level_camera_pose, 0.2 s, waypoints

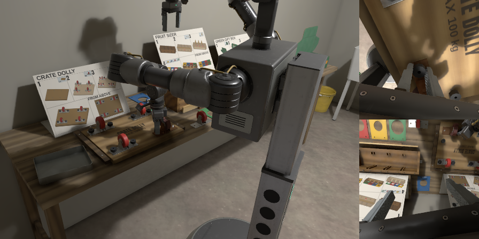R -30 291 1492, 0 100 0, -52 0 -86, 110. L -81 705 1170, 1 100 0, -19 0 98, 26. Base. Camera 751, 2 48 88, 100 -4 0
R492573623500600500448500414110 L480676542501600500481500598026 B500500500

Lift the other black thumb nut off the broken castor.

L480676543500600500429500570020
